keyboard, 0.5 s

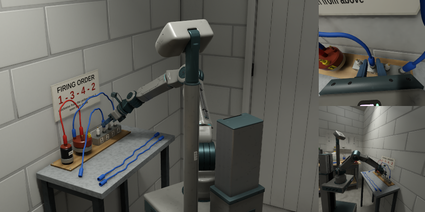R -301 744 1856, -75 64 18, 26 2 97, 25. Base. Camera 850, -1 33 94, 100 2 0

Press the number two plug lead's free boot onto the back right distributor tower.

> d31 r19 s15 k1 e1
